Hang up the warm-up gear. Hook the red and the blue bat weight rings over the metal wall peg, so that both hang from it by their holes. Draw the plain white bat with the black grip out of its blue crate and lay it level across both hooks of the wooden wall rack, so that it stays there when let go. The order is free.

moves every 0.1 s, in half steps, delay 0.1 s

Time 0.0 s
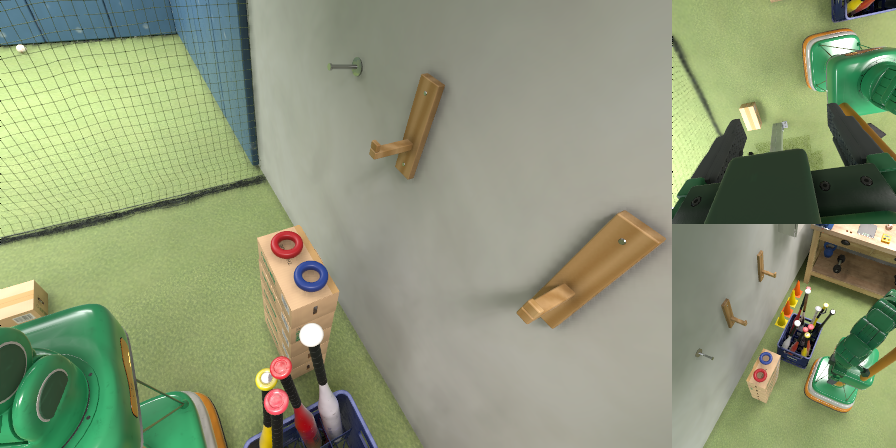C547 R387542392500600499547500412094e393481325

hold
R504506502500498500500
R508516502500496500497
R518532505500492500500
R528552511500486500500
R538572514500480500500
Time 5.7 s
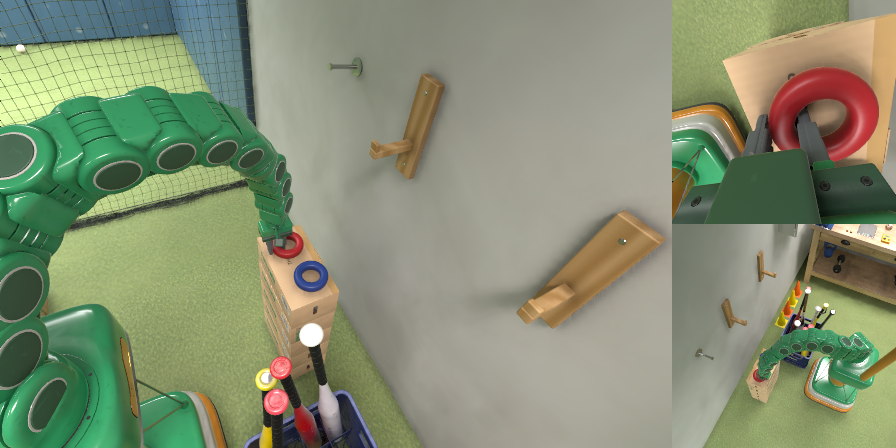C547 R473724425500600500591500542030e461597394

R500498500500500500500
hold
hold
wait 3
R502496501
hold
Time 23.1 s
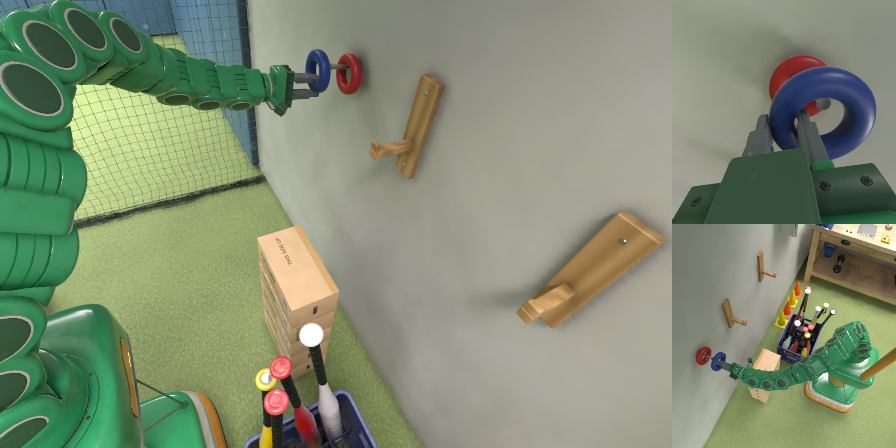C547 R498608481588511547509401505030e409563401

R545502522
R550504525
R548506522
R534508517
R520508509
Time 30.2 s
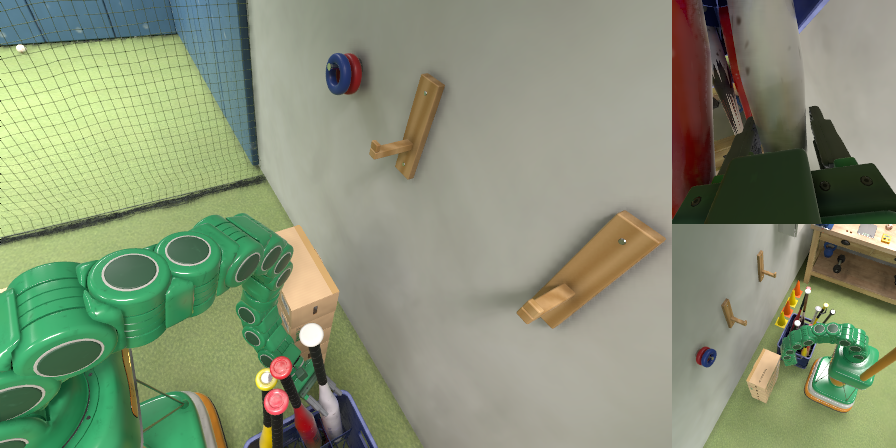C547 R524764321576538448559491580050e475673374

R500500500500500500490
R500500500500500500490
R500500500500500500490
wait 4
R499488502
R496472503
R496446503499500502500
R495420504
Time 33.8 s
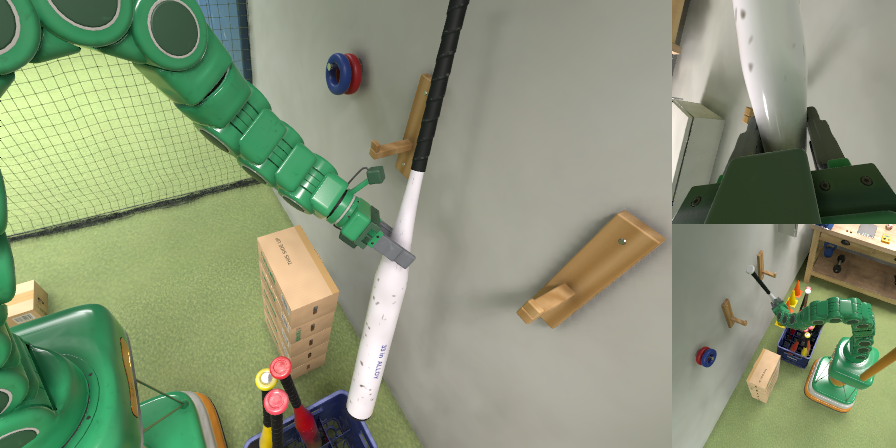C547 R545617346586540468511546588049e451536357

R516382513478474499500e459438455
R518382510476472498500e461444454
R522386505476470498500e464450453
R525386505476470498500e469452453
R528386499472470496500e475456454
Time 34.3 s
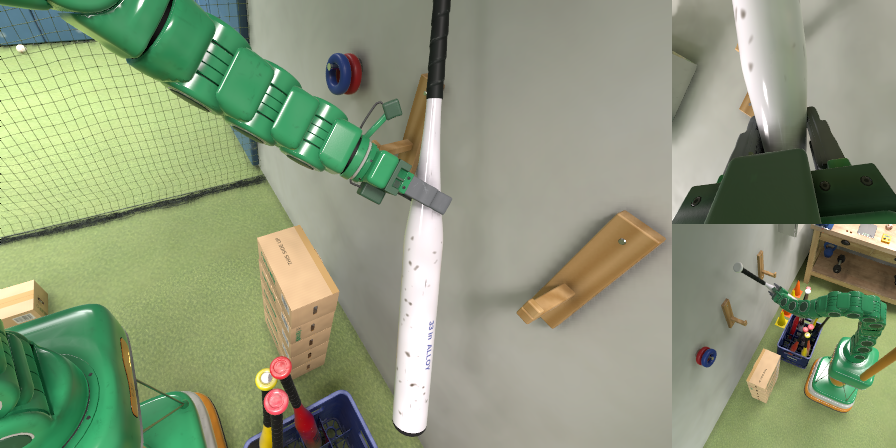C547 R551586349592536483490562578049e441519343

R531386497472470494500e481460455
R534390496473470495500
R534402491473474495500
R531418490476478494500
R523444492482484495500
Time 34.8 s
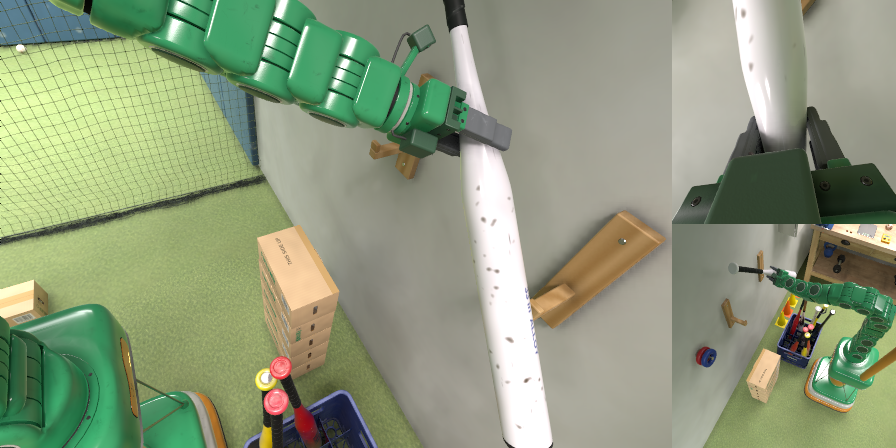C547 R559559349595530501474577558049e437508331

R515464494487490495500
R506482497
R502492496
R500496500496500498500
R500494500493498496500
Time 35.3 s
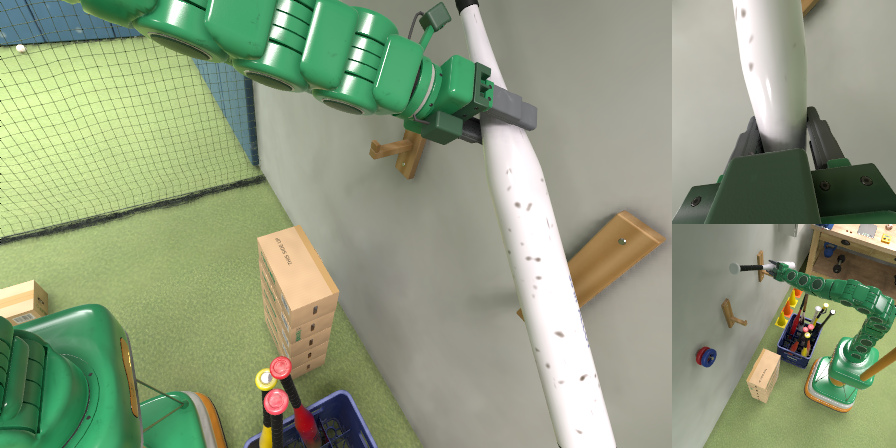C547 R562553348595529506472580553049e437506328

hold
R498498499491502495500
hold
hold
R500494500495498497500
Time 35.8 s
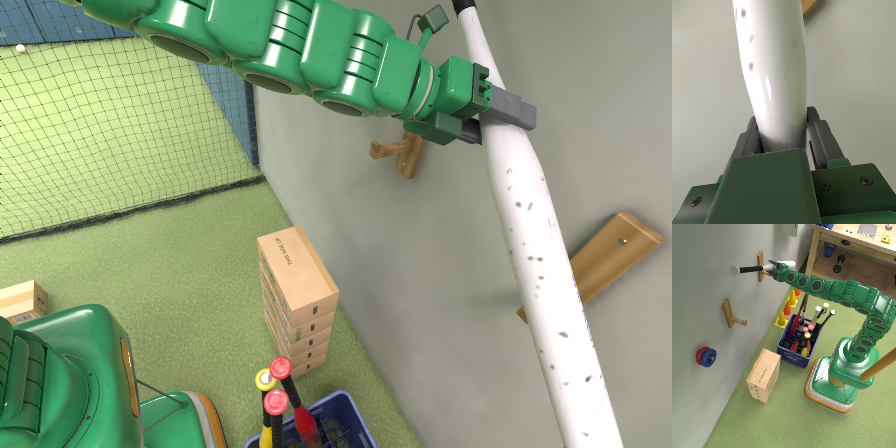C547 R562553348596528506473582551049e437506329

hold
R504496502
R514498508493500496500
R530500516494498494500
R548504529495496493500
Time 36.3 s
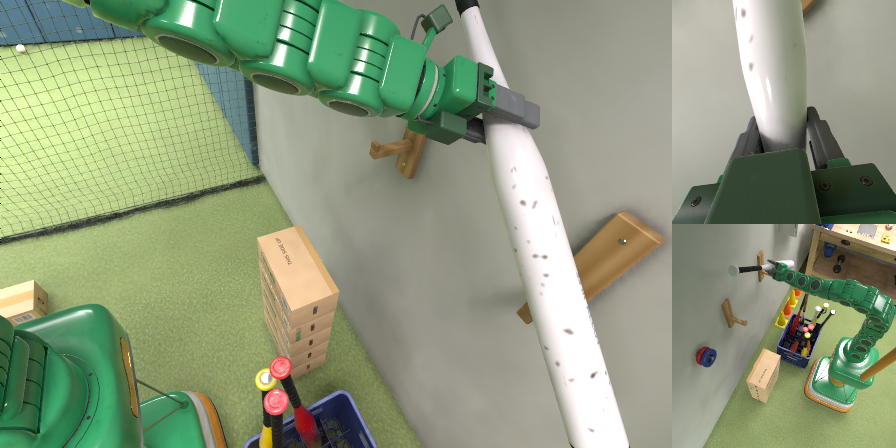C547 R564553349596528507473582550049e439507329

R563514539495494493500
R573528547493494492500
R565542547491494491500
R542558539489496492500e568538510
R519570528486498492500e548540513
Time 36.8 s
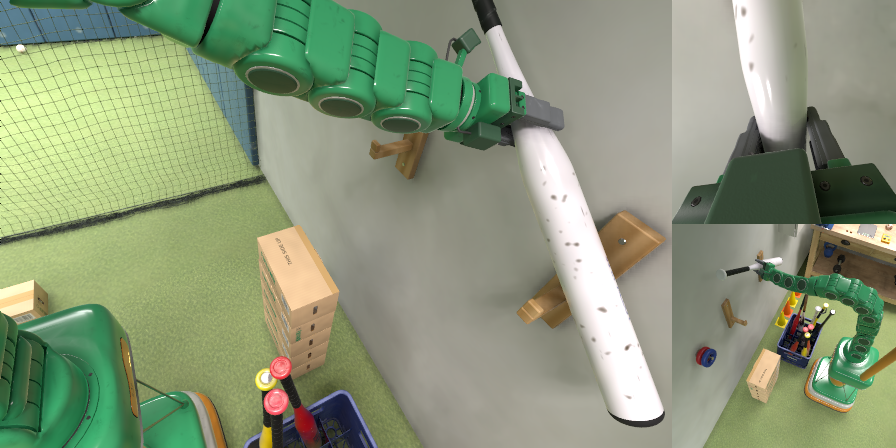C547 R581561360597522511475585547049e458513331

R501578528484500491500e528546532
R493578530476500489500e515552552
R485572535469500485500e504558568
R481572535464500483500e496564578
R482574533463500480500e497572580
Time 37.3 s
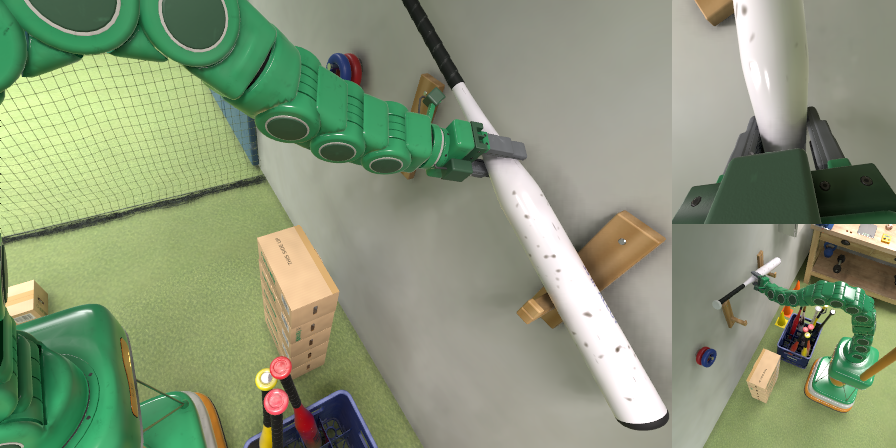C547 R580581368599515508484594530049e466525340

R485576528465500481500e502578576
R487574527467500482500e503578570
R490570522469500485500e504574559
R492558514474500488500e505562544
R493542508482500490500e502544529
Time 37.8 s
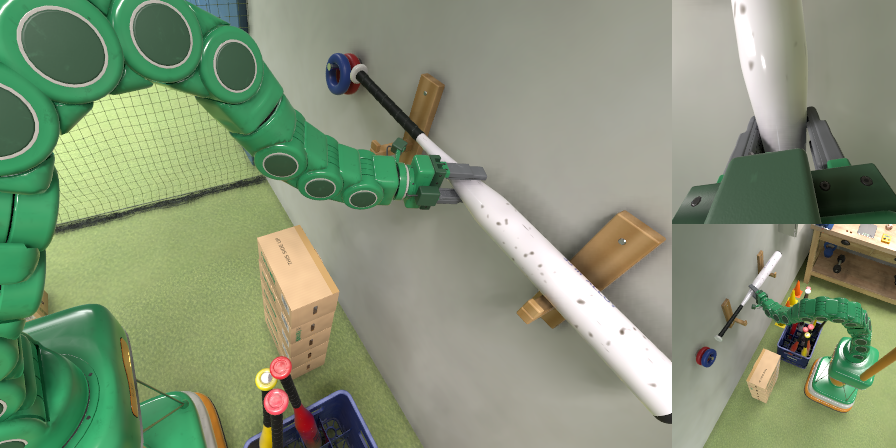C547 R577600375600501506499600501048e466546359

R498528504488500493500e503530520
R499518502490500497500e500518512
R500506500e498504504
R500500500e497498501
R500498500502500501500e497498501
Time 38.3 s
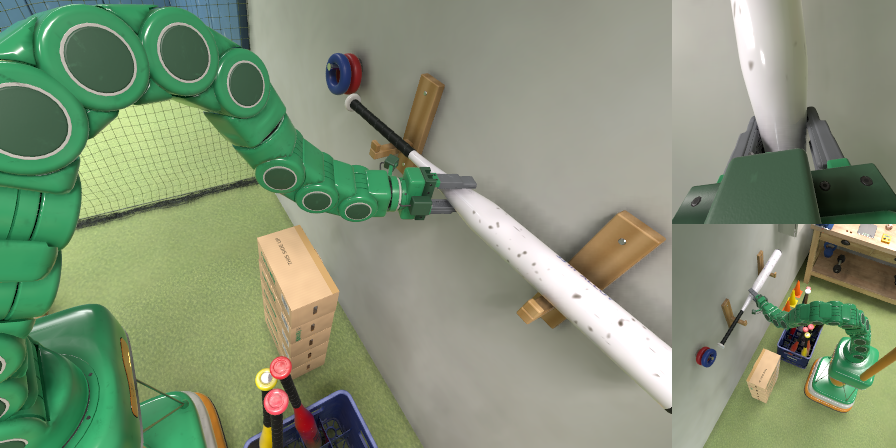C547 R576606376600497506503600492048e467554364

hold
R500498500504500500500
hold
hold
R500500500504500502522
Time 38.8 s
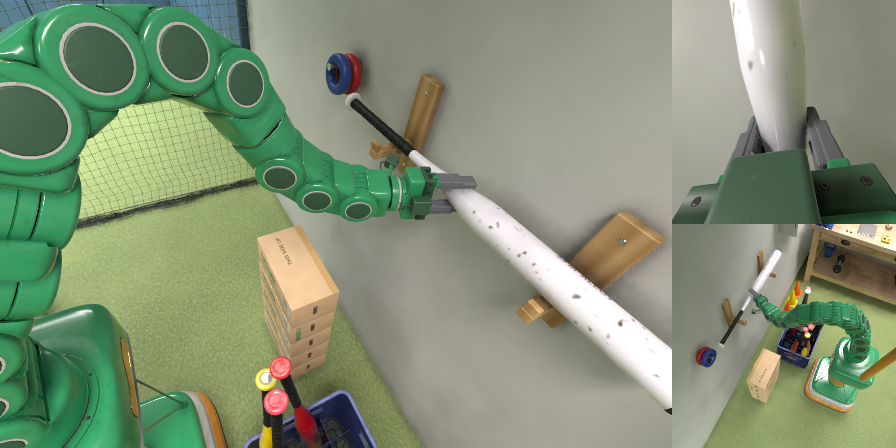C547 R576606376600497506503600494048e467554364

hold
hold
hold
R494500499
R484500496
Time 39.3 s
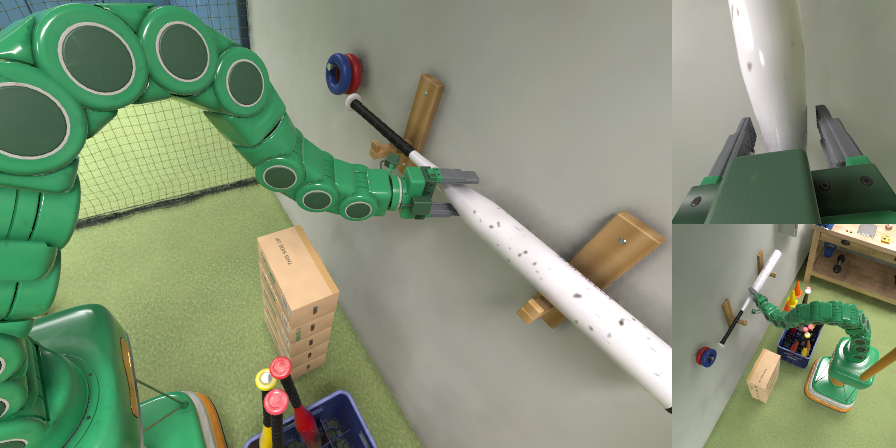C547 R576606376600498506502600495070e467553363

R467500493
R442500489
R420494488e436480504
R402484487e423468499
R401474489e416462495
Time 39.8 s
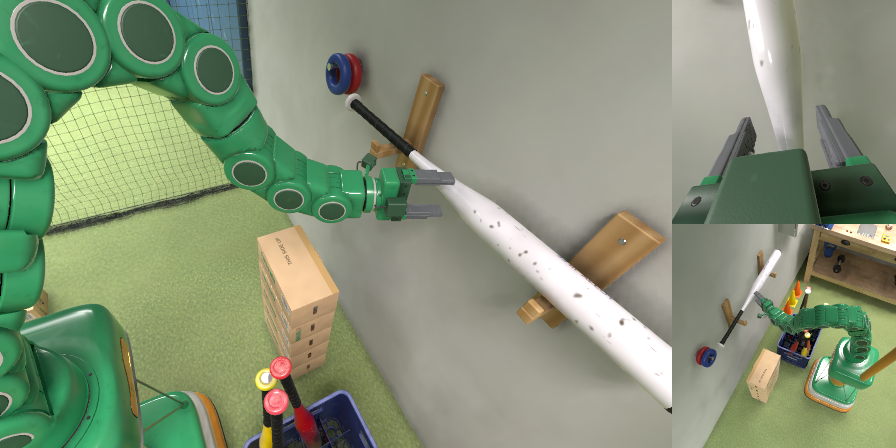C547 R561605373600498506502600495070e457551364

R409472491e420464492
R429474496e436470492
R455480496
R474488497
hold
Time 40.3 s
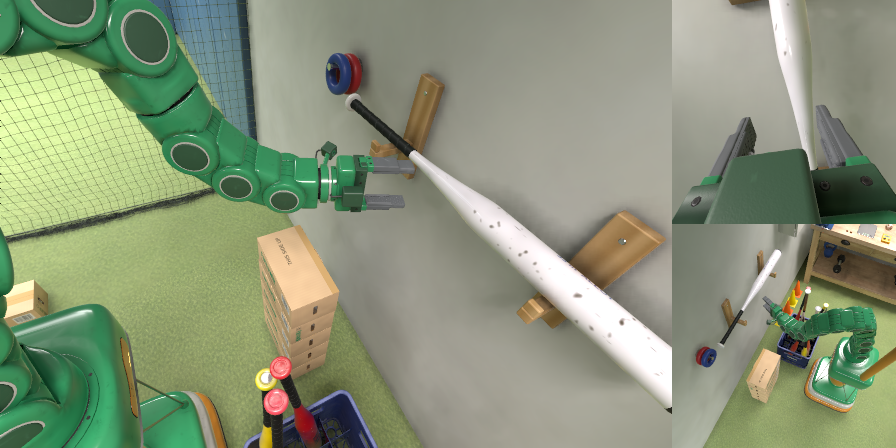C547 R542599371600498506502600495070e439543362

hold
hold
hold
hold
hold
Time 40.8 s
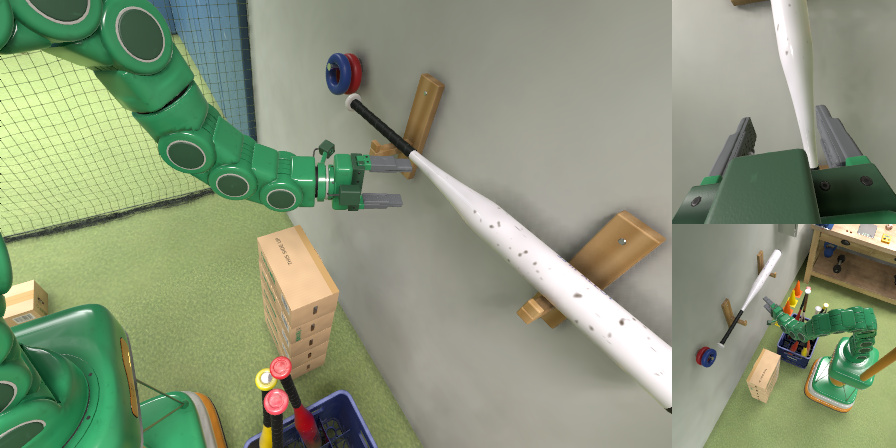C547 R542598371600498506502600495070e438542362

hold
hold
hold
hold
hold
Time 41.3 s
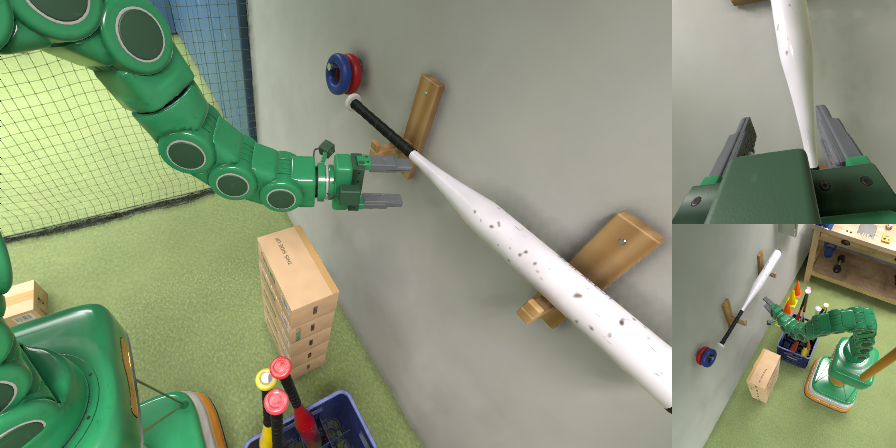C547 R542598371600498506502600495070e438542362

done
